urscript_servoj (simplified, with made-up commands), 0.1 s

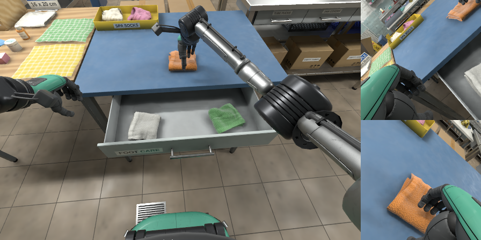R joints 71 6 -48 52 25 -68 33, 710 -72 857, -2 0 -100, 100 0 -2, 56, tips 15 11 124, 21 82 125, 4 82 125, -12 83 122, -27 85 109. L joints 16 85 -20 132 47 -49 48, 466 268 901, 14 -2 -99, -98 15 -14, 37, tips 15 -21 124, 21 -72 125, 4 -73 125, -12 -73 122, -28 -75 109. Torso joints 227. Base. Head -5 47. Camera 136 -13 1267, 57 -5 -82, -8 -100 1
right: servoj([1.2309, 0.1105, -0.8319, 0.8992, 0.4347, -1.1860, 0.5814])
right: rq_move(106)
right: set_thumb([0.015, 0.011, 0.124])
right: set_index([0.021, 0.082, 0.125])
right: set_middle([0.004, 0.082, 0.125])
right: set_ring([-0.012, 0.083, 0.122])
right: set_little([-0.027, 0.085, 0.109])
left: servoj([0.2875, 1.4858, -0.3474, 2.2957, 0.8194, -0.8591, 0.8336])
left: rq_move(158)
left: set_thumb([0.015, -0.021, 0.124])
left: set_index([0.021, -0.072, 0.125])
left: set_middle([0.004, -0.073, 0.125])
left: set_ring([-0.012, -0.073, 0.122])
left: set_little([-0.028, -0.075, 0.109])
set_torso([0.227])
set_base([0.000, 0.000, 0.0000])
set_head([-0.0804, 0.8204])

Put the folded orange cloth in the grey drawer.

right: servoj([1.2179, 0.1070, -0.8350, 0.8858, 0.4274, -1.1644, 0.5837])
right: set_little([-0.027, 0.085, 0.110])
left: rq_move(157)
left: set_middle([0.004, -0.073, 0.126])
left: set_little([-0.028, -0.074, 0.109])
set_base([0.000, 0.000, 0.0003])
